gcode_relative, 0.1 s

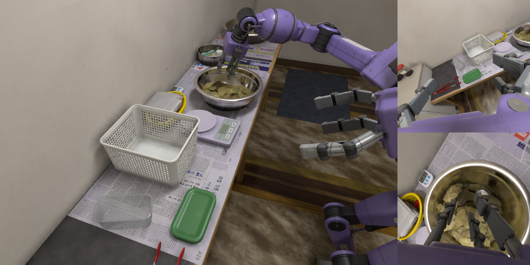R 684 -467 142, 31 -14 -94, -92 -28 -26, 38. L 457 245 408, 83 -24 -50, -35 -93 -14, 128. Camera 577 643 722, 15 -75 -65, -98 -19 -1

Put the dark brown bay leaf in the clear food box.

T1 G91 G1 X0.8 Y-0.9 Z-1.0 A0.2 B0.6 C0.0 S37.7
